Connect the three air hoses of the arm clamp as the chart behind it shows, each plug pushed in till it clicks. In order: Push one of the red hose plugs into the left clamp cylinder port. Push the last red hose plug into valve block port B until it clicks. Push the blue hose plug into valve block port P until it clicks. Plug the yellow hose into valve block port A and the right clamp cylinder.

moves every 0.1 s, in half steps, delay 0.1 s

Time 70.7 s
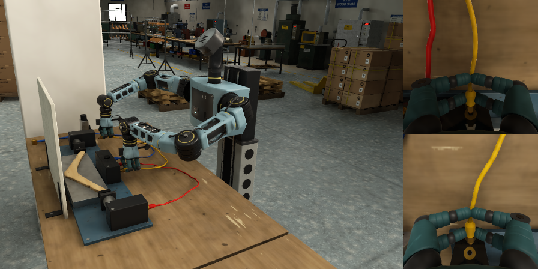C519 R372661672498600499552500414000t519494608i519507607m481511608r481487608e432582716 L425661572499600499549500413000t519506607i519493607m481488607r481512607e491609532

L484500488
L480502486
L478502486
L476502484
L476504486
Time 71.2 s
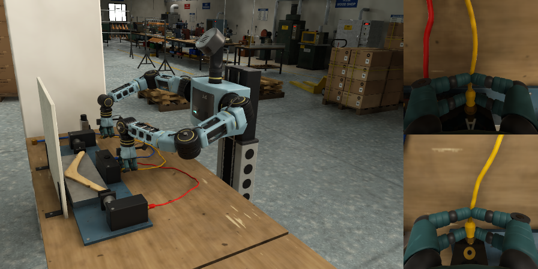C519 R372661672498600499552500414000t519494608i519507607m481511608r481487608e431582716 L423661571498600499549500413000t519506607i519493607m481488607r481512607e490608533

hold
hold
hold
hold
L490502492
L498500496
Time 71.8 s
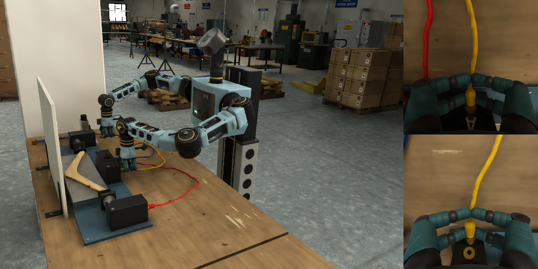C519 R373660673498600499552500414000t519494608i519507607m481511608r481487608e431582716 L423661571497600498549500413000t519506607i519493607m481488607r481512607e490609533

L504500498
L506500500
L506500502
hold
L506500500
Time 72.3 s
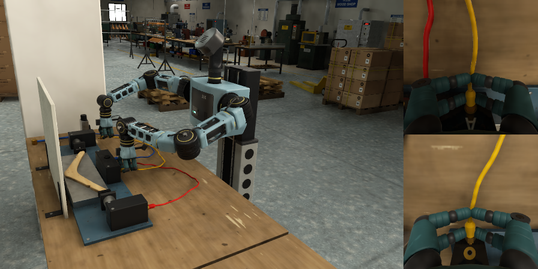C519 R372661672498600499552500414000t519494608i519507607m481511608r481487608e431582716 L423660571498600499549500413000t519506607i519493607m481488607r481512607e490609533

hold
hold
hold
R494496496500502500500 Lt500487487i500519479m500521479r500479479
R486494492500504500500 L504498500t500495494i500510490m500514489r500486489
R480494488 L504490500t500514502i500488502m500493501r500507501
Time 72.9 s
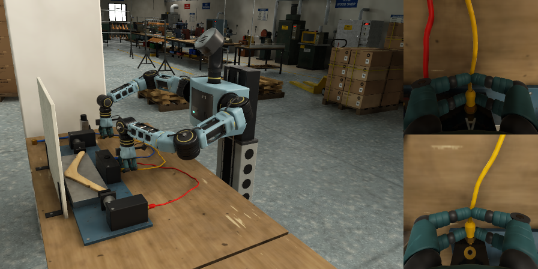C519 R371661672498600499551500414000t519494608i519507607m481511608r481487608e431582715 L423660571498600499549500413000t519507607i519493607m481488607r481512607e490609533

R480494486 L504476500t500520503i500480503m500486503r500514503e494484498
R482496488 L506448502t500521503i500478504m500484503r500516503
R484498488 L512424504t500511502i500485503m500489503
R484500490 L532404517t500503501i500495501m500496501r500504501
R482500488m500477475 L555394529500500498500e498456480
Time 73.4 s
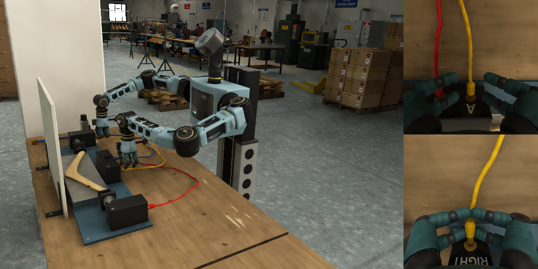C519 R367660670498600499550500413000t519494608i519507607m481511607r481487608e428581712 L425650572498600499549500413036t519526611i519474611m481473611r481526611e490604531

R478502486 L581406543e503440470
R478502486 L595426550502502496500e507432466
R476502484 L587454546e509438470
R474502484 L565478533502500494500e506460482
R474504484 L536494517
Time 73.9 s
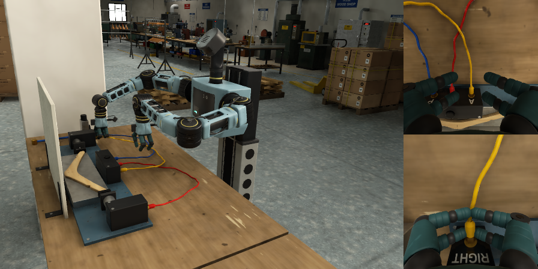C519 R365660668498600498550500413000t519494608i519507607m481511607r481487607e426581708 L441635582498600499549500413037t519527611i519474611m481474611r481526611e491593525

hold
R480504488
R480504488500500498500
hold
hold
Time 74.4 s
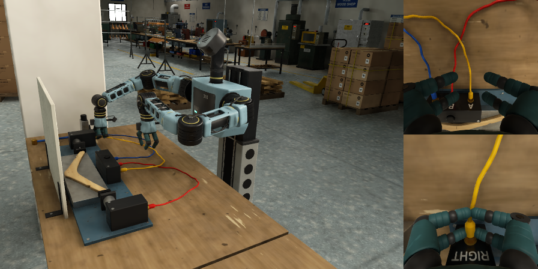C519 R365660668497600498549500413000t519494608i519507607m481511607r481487607e426581708 L444635583500600500549500413037t519527611i519474611m481474611r481526611e491592525

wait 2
L490504494
L486506494
L484508492
hold
L490506494
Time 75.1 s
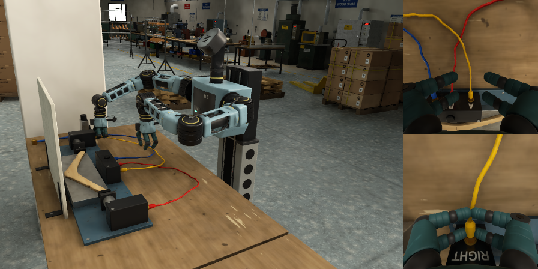C519 R365660668497600498549500413000t519494608i519507607m481511607r481487607e426581708 L443635582500600500549500413037t519527611i519474611m481474611r481526611e491593525

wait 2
R488502492
R498502496
R504500500
R508500502
R508500500
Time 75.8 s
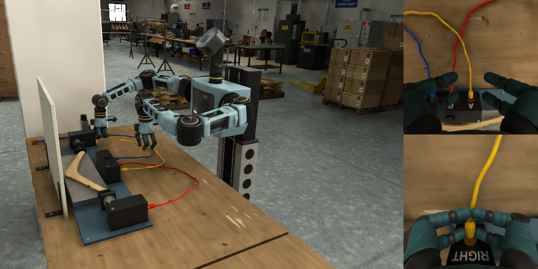C519 R365660668497600498550500413000t519494608i519507607m481511607r481487607e427581710 L442636582500600500549500413037t519527611i519474611m481474611r481526611e491593525

hold
hold
hold
Ri500478476m500477476
Rt500509490i500485485m500483484r500518484
Rt500496498i500500497m500497496r500504496
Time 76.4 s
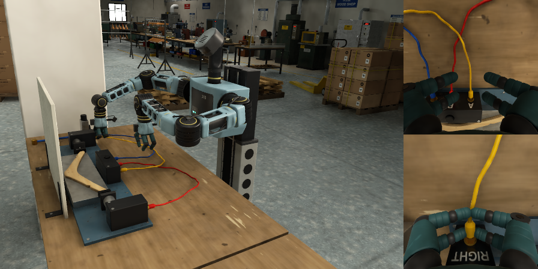C519 R365660668498600498550499413000t519494608i519507607m481511607r481487607e427581710 L442636582500600500549500413037t519527611i519474611m481474611r481526611e491593525

Rt500486501i500513502m500509501r500493501
Rt500484502i500516503m500511502r500491502
Rt500486502i500517502m500512502r500491502
Rt500495501i500508501m500506501r500494501
Ri500502500m500502500r500498500
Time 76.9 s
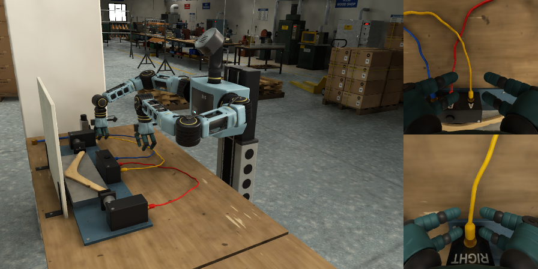C519 R366660669498600498550499413031t519477609i519523609m481523609r481477609e427581711 L442636582500600500549500413037t519527611i519474611m481474611r481526611e491593525

R502496500t500497502i500503502m500504502r500496502
R502488500
R502474500
R504448500
R512424504
R534402517
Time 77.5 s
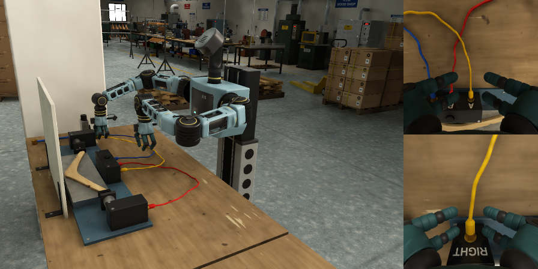C519 R366656669498600498550499413036t519474611i519526611m481526611r481474611e429580712 L442636582500600500549500413037t519527611i519474611m481474611r481526611e491593525

R559392531502500498500
R587404548
R601424556502500496500
R591452552502500496500
R569474537
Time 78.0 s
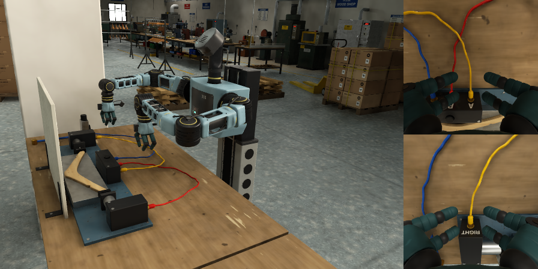C519 R379637677498600499550500413036t519474611i519526611m481527611r481474611e442583726 L442636582500600500549500413037t519527611i519474611m481474611r481526611e491593525

R542488521
R522496508
hold
hold
hold
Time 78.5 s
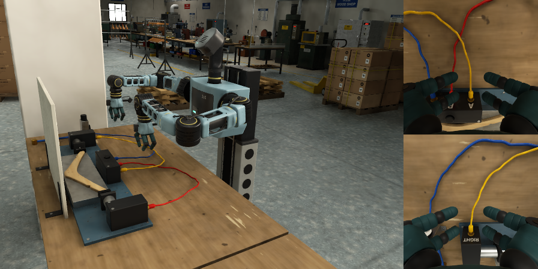C519 R386635681500600499550500413036t519474611i519526611m481527611r481474611e446585729 L442636582500600500549500413037t519527611i519474611m481474611r481526611e491593525

hold
hold
hold
hold
hold
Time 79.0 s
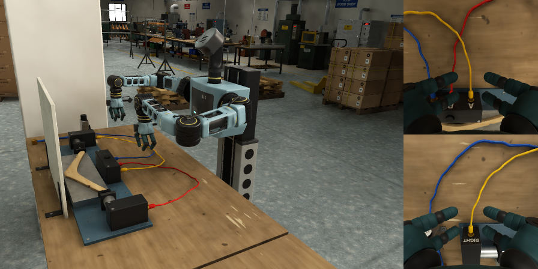C519 R386635681500600500550500413036t519474611i519526611m481527611r481474611e446585729 L442636582500600500549500413037t519527611i519474611m481474611r481526611e491593525

hold
hold
hold
hold
hold
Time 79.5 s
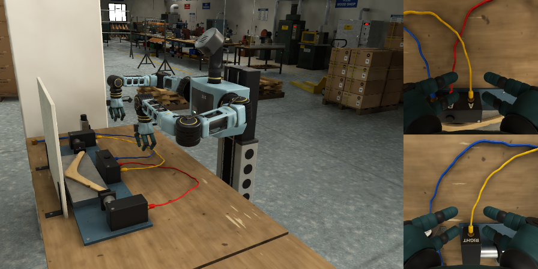C519 R386635681500600500550500413036t519474611i519526611m481527611r481474611e446585729 L442636582500600500549500413037t519527611i519474611m481474611r481526611e491593525

done
